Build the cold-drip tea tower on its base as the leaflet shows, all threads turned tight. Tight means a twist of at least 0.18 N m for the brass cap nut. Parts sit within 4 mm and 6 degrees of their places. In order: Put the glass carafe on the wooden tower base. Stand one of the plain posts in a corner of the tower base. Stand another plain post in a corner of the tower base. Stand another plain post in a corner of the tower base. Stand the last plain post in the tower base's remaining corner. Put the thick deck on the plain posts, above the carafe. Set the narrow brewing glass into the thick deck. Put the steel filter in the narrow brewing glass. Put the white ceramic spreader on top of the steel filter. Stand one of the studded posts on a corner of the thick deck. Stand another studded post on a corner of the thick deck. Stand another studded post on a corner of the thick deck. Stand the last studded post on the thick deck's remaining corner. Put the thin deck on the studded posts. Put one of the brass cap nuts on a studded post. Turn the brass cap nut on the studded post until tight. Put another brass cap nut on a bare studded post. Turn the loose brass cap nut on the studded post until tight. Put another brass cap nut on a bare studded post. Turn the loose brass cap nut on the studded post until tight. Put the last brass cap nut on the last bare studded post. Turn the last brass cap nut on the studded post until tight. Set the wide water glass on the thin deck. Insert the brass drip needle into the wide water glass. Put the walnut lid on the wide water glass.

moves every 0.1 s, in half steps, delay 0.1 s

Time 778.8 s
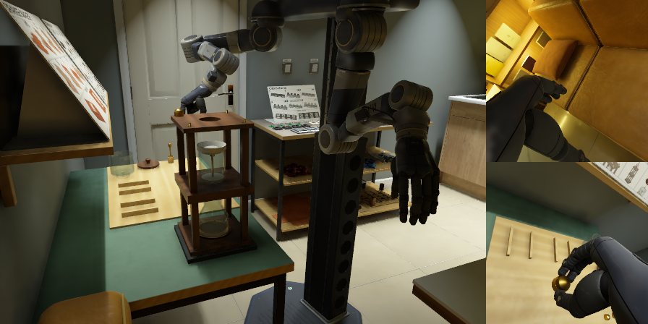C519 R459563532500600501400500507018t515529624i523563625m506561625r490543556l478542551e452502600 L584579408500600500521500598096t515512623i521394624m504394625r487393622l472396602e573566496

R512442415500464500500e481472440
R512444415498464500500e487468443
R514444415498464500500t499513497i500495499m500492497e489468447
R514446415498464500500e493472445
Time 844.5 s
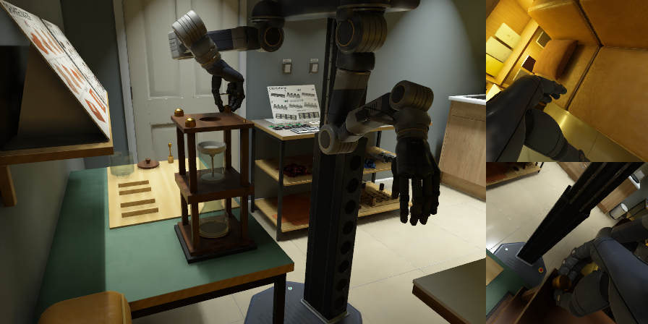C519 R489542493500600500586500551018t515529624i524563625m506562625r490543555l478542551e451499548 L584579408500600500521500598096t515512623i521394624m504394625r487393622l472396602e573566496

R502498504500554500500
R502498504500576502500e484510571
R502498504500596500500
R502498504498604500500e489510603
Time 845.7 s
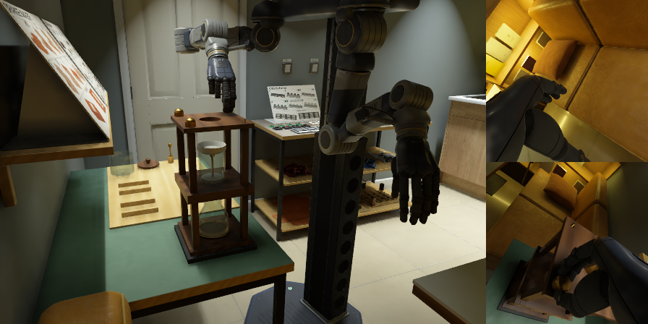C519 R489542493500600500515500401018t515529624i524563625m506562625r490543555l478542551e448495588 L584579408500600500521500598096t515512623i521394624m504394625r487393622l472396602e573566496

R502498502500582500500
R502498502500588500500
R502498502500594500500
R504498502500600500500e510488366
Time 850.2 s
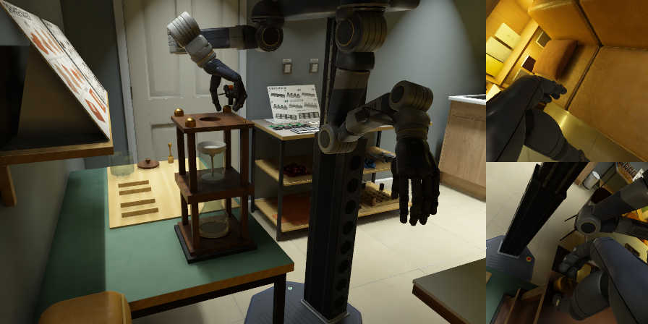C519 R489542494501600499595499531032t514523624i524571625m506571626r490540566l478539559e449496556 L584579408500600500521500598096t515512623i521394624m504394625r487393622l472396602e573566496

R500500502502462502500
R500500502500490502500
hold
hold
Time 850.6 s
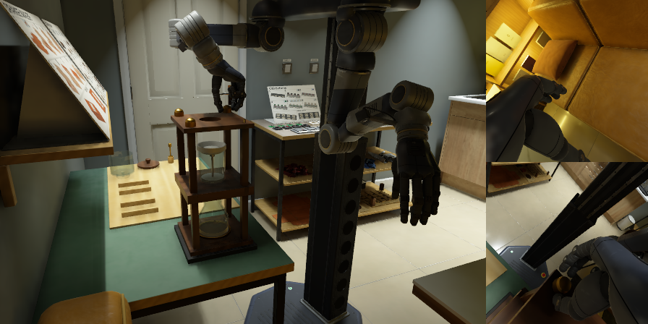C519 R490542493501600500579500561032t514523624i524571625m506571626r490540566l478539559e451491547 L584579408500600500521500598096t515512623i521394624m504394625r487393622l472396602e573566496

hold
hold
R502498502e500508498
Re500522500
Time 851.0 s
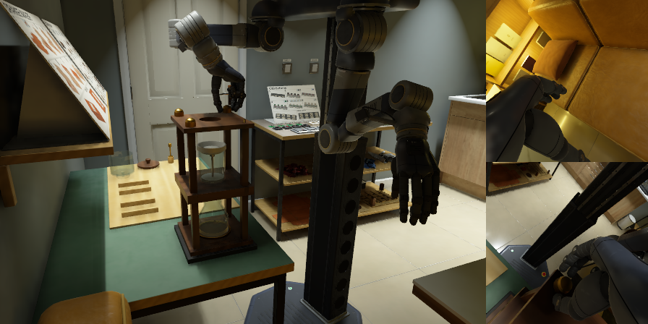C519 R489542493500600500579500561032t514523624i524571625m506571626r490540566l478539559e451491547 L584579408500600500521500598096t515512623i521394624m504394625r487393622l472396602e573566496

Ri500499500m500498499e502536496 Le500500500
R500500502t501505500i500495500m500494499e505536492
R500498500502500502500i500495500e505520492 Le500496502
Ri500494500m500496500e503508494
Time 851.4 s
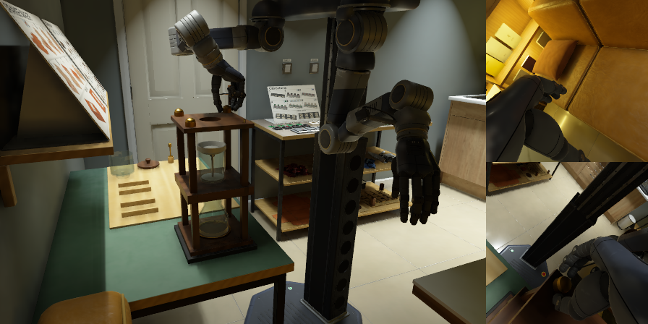C519 R489542493500600500579500561029t515524624i524569626m506568625r490540566l478539559e452497547 L584579408500600500521500598096t515512623i521394624m504394625r487393622l472396602e573565496

R502498500t500504500i500494500m500496500
Ri500494500m500496500
Rt500499500i500498500m499500500
R502500502500506500500t500509497i499496498m500497498r500500499l500500499
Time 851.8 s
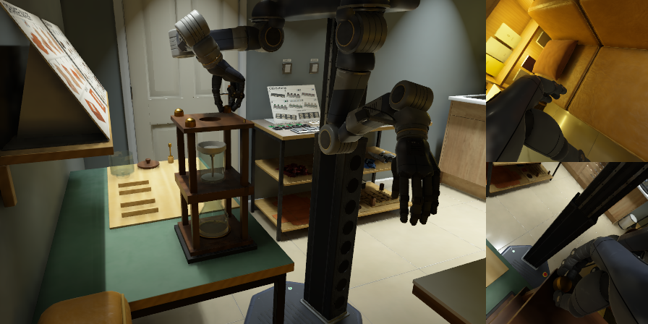C519 R489542493499600501579500561020t515528625i524562626m506564625r490540566l478539559e452498546 L584579408500600500521500598096t515512623i521394624m504394625r487393622l472396602e573566496

R500500502500518500500t501518495i498492497m500493497r500500497l501500497
R502498502498546500500t502520494i498491497m500492497
R504496502498578500500t502515496i499493498m500494498r500500497l501501497e480514570
R502496504498598500500i499492498m499493498r500500497
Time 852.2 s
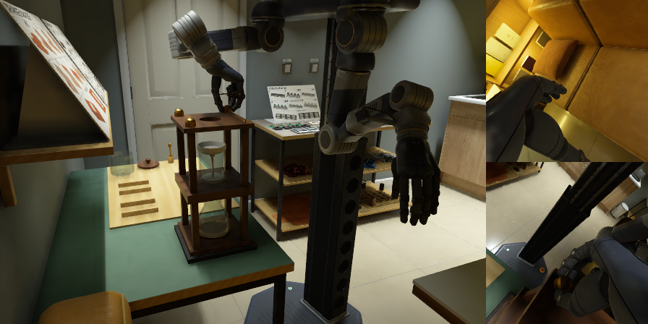C519 R489542493499600500589500546018t514530624i524562625m506564625r490540563l479539557e451500550 L584579408500600500521500598096t515512623i521394624m504394625r487393622l472396602e573566496

R502498504498604500500t503515495i498491497m499492497l500500498e483508601
R504496504498604500500t503518494m499491496r500500497l500500498
R504496502500604500500t503520493i498490496m500491496l500500498
R504496498500602500500i498489496r500501497l500501498e501482584
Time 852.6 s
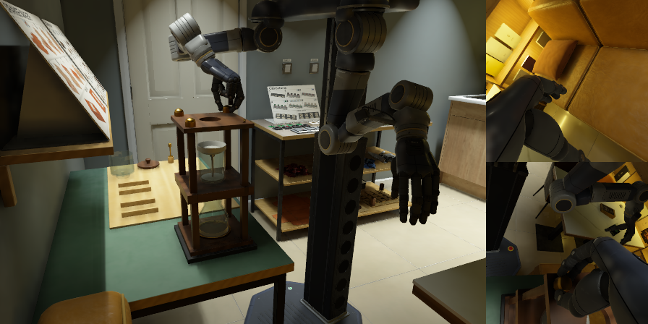C519 R489542493499600500596501471017t514530624i524562625m506563625r490540560l479540554e447501571 L584579408500600500521500598096t515512623i521394624m504394625r487393622l472396602e573566496

R504494498498598500500l500501498
R502494500498592500500t504520493r500501498
R502494500498584500500e503446532
R502494498498578500500r500501499l500501499e503450506
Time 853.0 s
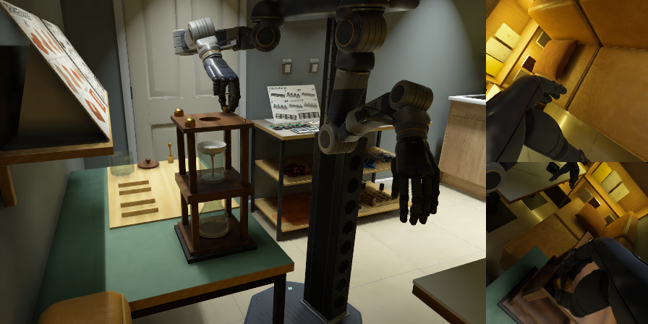C519 R489542493500600501544501410017t514530624i524561625m506563625r490541557l478541552e448492587 L584579408500600500521500598096t515512623i521394624m504394625r487393622l472396602e573566496

R502496500500580500500e497494488 Le500500500
R502496500500582500500e493518463
R500496500500586500500r500502499
R500498502500590502500
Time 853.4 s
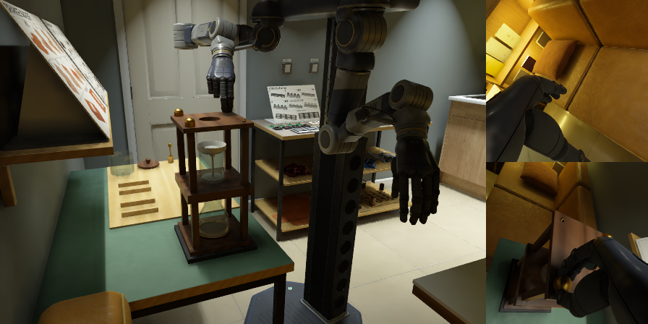C519 R489542493500600501493501400017t515530624i524562625m506563625r490542556l478542551e447492584 L584579408500600500521500598096t515512623i521394624m504394625r487393622l472396602e573566496

R502498504500596502500e500480388
R504498504500600502500
R504500504502604502500e526456362
R504500504502606502500e544418369
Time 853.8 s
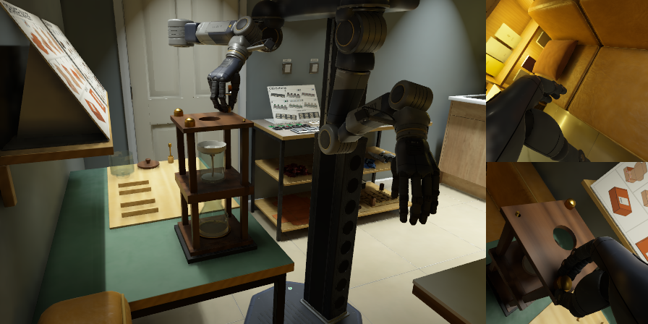C519 R489542493500600500430500429017t515530624i524562625m506564625r490543556l478542551e447490562 L584579408500600500521500598096t515512623i521394624m504394625r487393622l472396602e573566496

R502498504502606502500e558402391
R502498504502606502500e564404413
R500496504502604500500e560436433
R500496502500596500500e544464454
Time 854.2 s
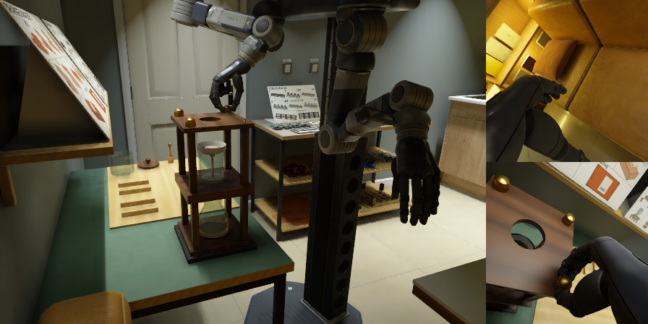C519 R490542493499600500400499501017t515530624i524562625m506563625r490543556l478542551e459471538 L584579408500600500521500598096t515512623i521394624m504394625r487393622l472396602e573566496

R498498502500582500500e531480469
R498498504500548500500
R500498504500516500500
hold
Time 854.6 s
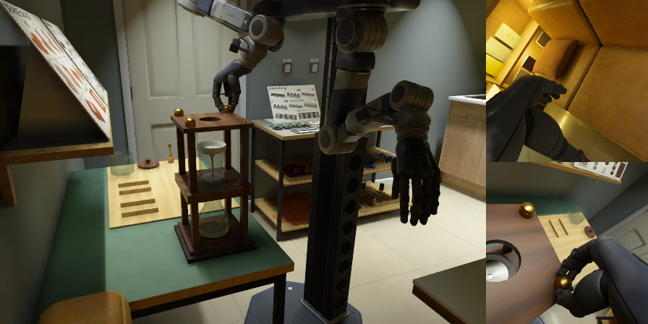C519 R489542493499600500417499556017t515530624i524562625m506563625r490543556l478542551e465466531 L584579407500600500521500598096t515512623i521394624m504394625r487393622l472396602e573566496

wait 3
R502496504
hold
hold
R502496504500498500500t502515495i499491497m500493497
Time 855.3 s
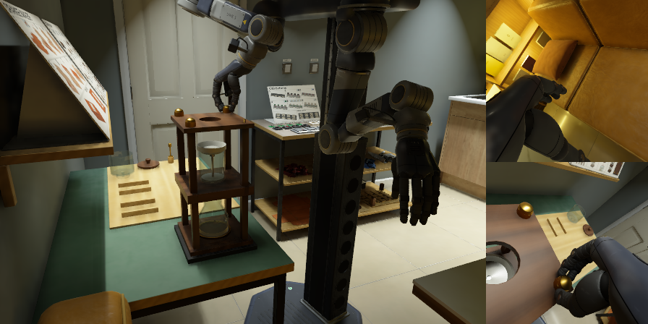C519 R489542493499600500417499556017t515530624i524562625m506563625r490543556l478542551e465466531 L584579408500600500521500598096t515512623i521394624m504394625r487393622l472396602e573566496

R502496504500494500500t501505499i499497499m500497499
R502492504500486500500t500499500i500501500m500501500e501486506
R504488504500474500500t500498500i500502500m500502500
R504490504500444500500t500497500i500503500m500503500
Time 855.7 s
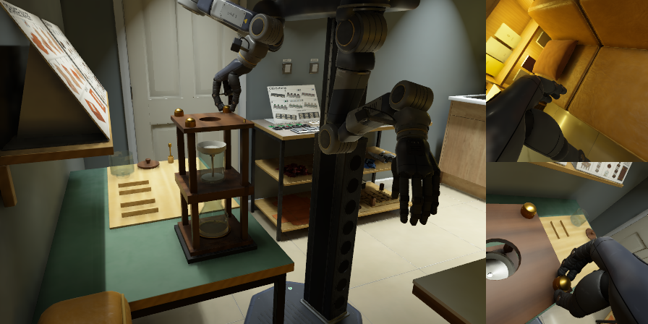C519 R489541493500600501413499549020t515528624i524563626m506564625r490543556l478542551e466465531 L584579408500600500521500598096t515512623i521394624m504394625r487393622l472396602e573566496

R504496504500414500500t500496500i500504500m500504500e472500540
R502498504500402500500t500496500i500506500m500505500r500498504l501498502
R500498504500400500500t500497500r500499503l501497503e455510572
R500498504500398500500r500498507l501498506e448526592
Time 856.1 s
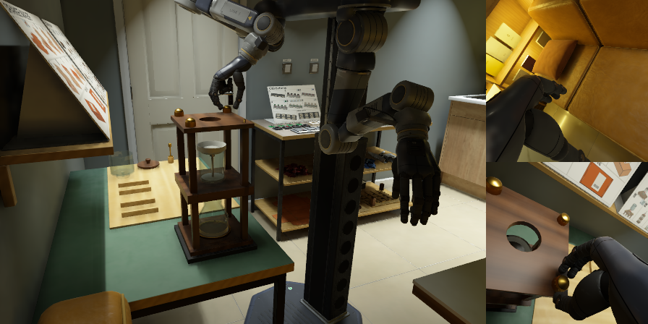C519 R490540493499600501401499487030t515524624i524569625m506569625r490542558l478540552e461463539 L584579408500600500521500598096t515512623i521394624m504394625r487393622l472396602e573566496

R500498502500398498500r500499504e446546610
R500496500500400498500r499500504l500500503
R500498500498402500500r500500502l500500502e475524628
R502498502498408500500r500500502l500500502
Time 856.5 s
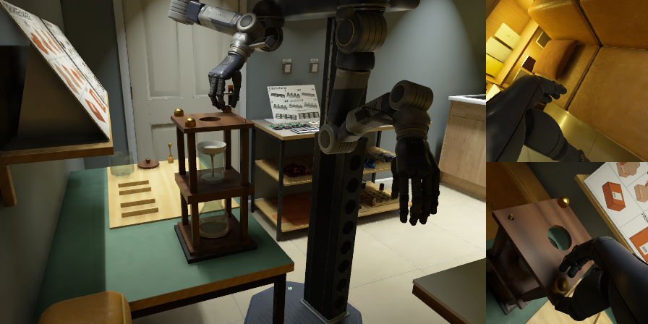C519 R489540493500600501438501422032t515523624i524571625m506570625r490541563l479539557e451470562 L584579408500600500521500598096t515512623i521394624m504394625r487393622l472396602e573566496

R504500502500416498500
R504500500500422498500r500499501e501516574
R502500500500428498500r500499501
R500500500498432498500r500499501
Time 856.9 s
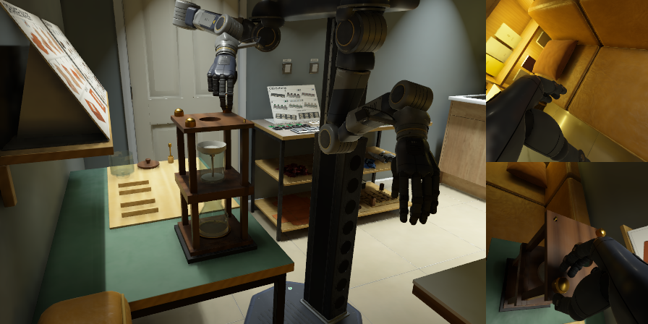C519 R490540493498600501497501400032t515523624i524571625m506570625r490541565l479539559e449474583 L584579408500600500521500598096t515512623i521394624m504394625r487393622l472396602e573566496

R502500500498432498500
R502500502500430498500e488592505
R502502504500428500500e489616487
R500502504500418500500
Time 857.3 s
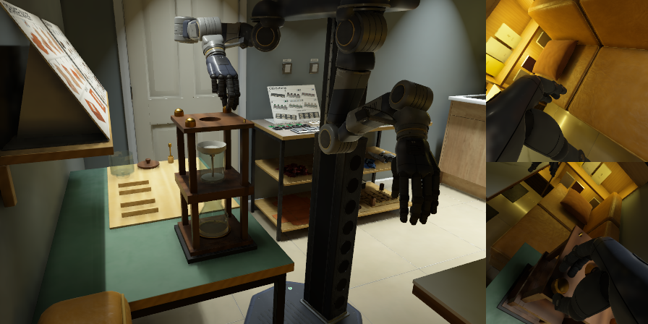C519 R490540493500600500547500412032t515523624i524571625m506570625r490540566l479539559e448486587 L584579408500600500521500598096t515512623i521394624m504394625r487393622l472396602e573566496

R498502502502406500500
R500502500502400500500
R502502498500398500500e500512408
R502502500500398502500e505490402
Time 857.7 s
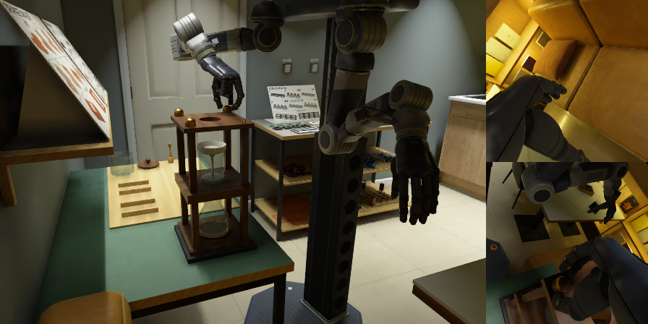C519 R489541493500600500593500464032t515523624i524571625m506570625r490540566l479539559e447501575 L584579408500600500521500598096t515512623i521394624m504394625r487393622l472396602e573566496

R500504502502400502500e508474404
R500504502502406502500
R502502500500414500500e519470417
R502500500500442500500e515460447 Le500494502
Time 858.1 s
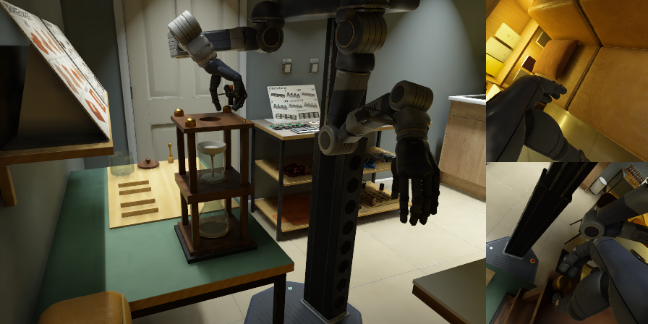C519 R489542493500600500593500536032t515523624i524571625m506570625r490540566l479539559e449498555 L584579408500600500521500598096t515512623i521394624m504394625r487393622l472396602e573567496

R502500502500476502500
hold
hold
hold
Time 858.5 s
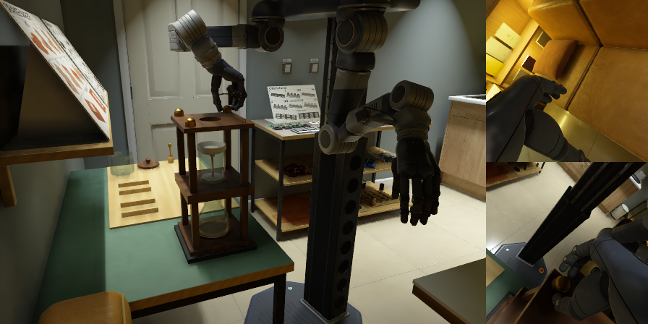C519 R490542493500600500585500553032t515523624i524571625m506570625r490540566l479539559e451493548 L584579408500600500521500598096t515512623i521394624m504394625r487393622l472396602e573566496

hold
hold
R500500500
hold
hold
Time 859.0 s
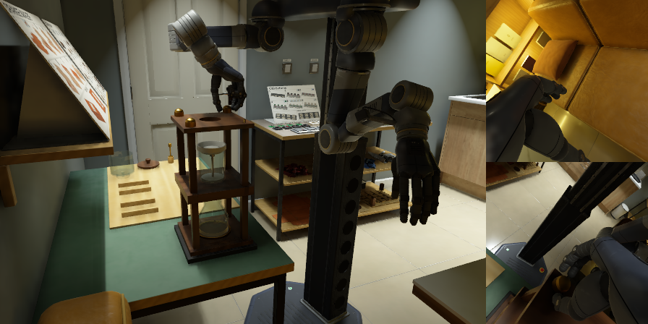C519 R489542493499600500585500552032t515523624i524571625m506570625r490540566l479539559e451493548 L584579408500600500521500598096t515512623i521394624m504394625r487393622l472396602e573566496

R504502504i500498500m500499501
R503502506t500504501i500494500m500496501
Rm500495500
R502500502t500504500i500494500m500494499
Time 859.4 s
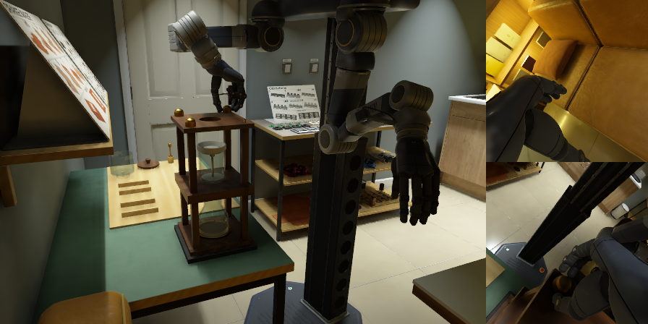C519 R489542493499600500585500552029t515524624i524568626m506569626r490540566l479539559e451494549 L584579408500600500521500598096t515512623i521394624m504394625r487393622l472396602e573566496

Rt500506500i500494500m500494500
R502500502500502498500t500501500i500494500m500495500
R502498502500512498500t500501500i499498500m500499500
R502500502498528500500t500510497i499496498m500497498r500500499
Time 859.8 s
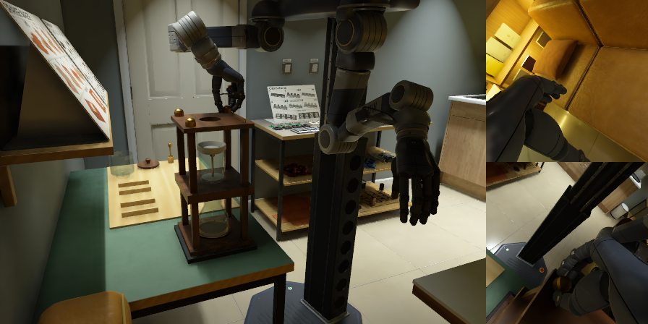C519 R490542493500600500585500552020t515527625i525562626m506563626r490540566l479539559e451494549 L584579408500600500521500598096t515512623i521394624m504394625r487393622l472396602e573566496

R502500502498560502500t501520494i498492497m500494497r500500497l500500498e485504553
R502498504500590500500t502521493i498491496m500492496l501500497e480498585
R504496504500602498500i498490497r500500497
R504496504500606500500t504521493i498489496m499491496r500500497l501501497e491498600
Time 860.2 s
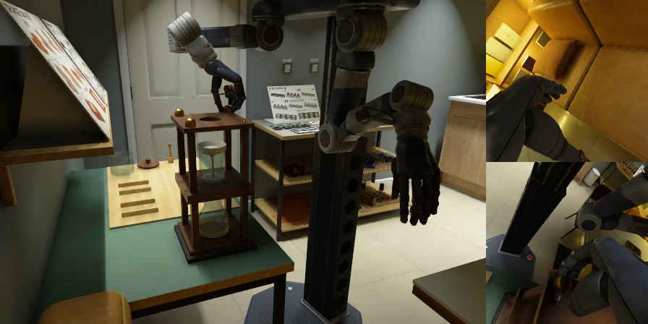C519 R489543493500600500600500501017t514529624i524561625m506562625r490540563l479539557e447495566 L584579408500600500521500598096t515512623i521394624m504394625r487393622l472396602e573566496

R506496503498606500500t505522493m499490496r500500497e497480600
R506494501498604500500r500500497l500500498
R504494500498596500500r500501497l500500498e508446569
R502494500498588500500 Le500498500
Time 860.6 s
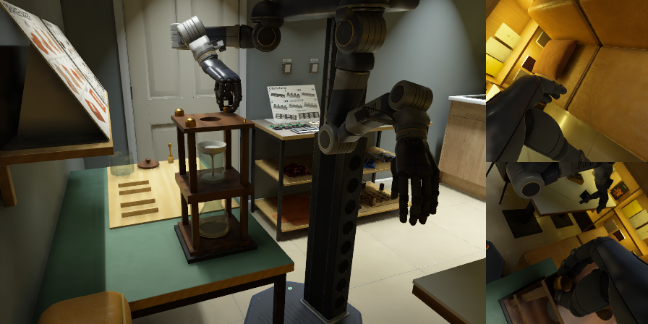C519 R490543493500600501577501436017t514530624i524561625m506562625r490540560l479540554e447491581 L584579408500600500521500598096t515512623i521394624m504394625r487393622l472396602e573566496

R502494500498580500500
R504494500500570500500r499501498l500501498e511436507
R502494500500564500500e505476492
R502496500500566502500e491520485
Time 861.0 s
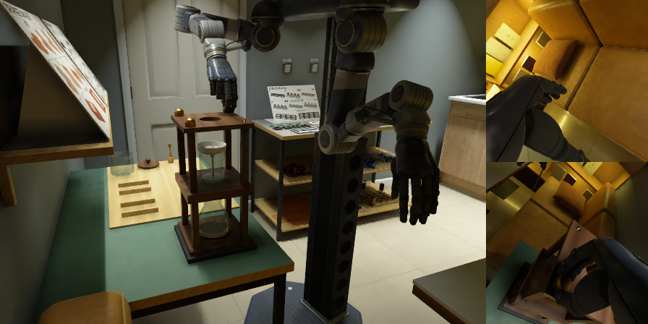C519 R490542493500600501526501404017t515530624i524561625m506562625r490541557l479540552e450476587 L584579408500600500521500598096t515512623i521394624m504394625r487393622l472396602e573566496

R502496500500574502500i498488496r500502499l500501499e485542465
R500496502500580502500
R502496502500586502500
R504496502500592502500
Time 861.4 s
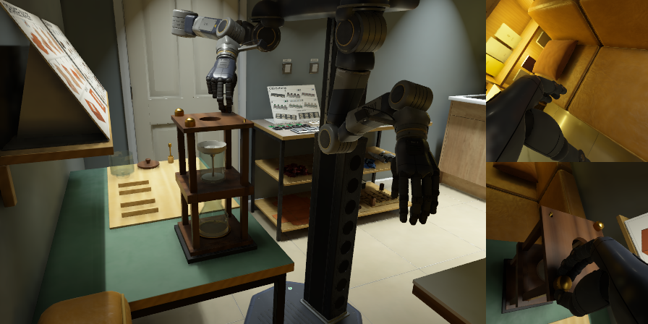C519 R489542493501600501465501406017t515530624i525562625m506562625r490543556l478542551e447480574 L584579408500600500521500598096t515512623i521394624m504394625r487393622l472396602e573566496

R504498502500598502500e513490371
R504498502502602502500e528486364
R504500502502606502500e546456372
R502500504502608502500e562430389
